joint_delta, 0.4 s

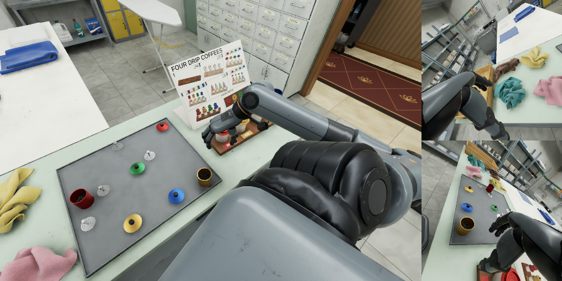R joints -45 50 33 134 86 -68 -40, 325 -408 144, 1 0 -100, 74 67 0, 65, tips 16 6 124, 27 87 125, 6 88 125, -13 40 67. L joints -13 64 41 131 67 -94 28, 429 466 364, 0 0 -100, -98 -19 0, 96, tips 17 13 122, 29 -106 123, 6 -107 125, -18 -107 121. Torso joints 769. Base. Head -52 50. Camera 97 -60 659, 39 -50 -77, -79 -62 0

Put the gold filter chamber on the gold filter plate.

R539539414513519483410501t500500500i500500500m500500500r500500500 L500500500500500500500500
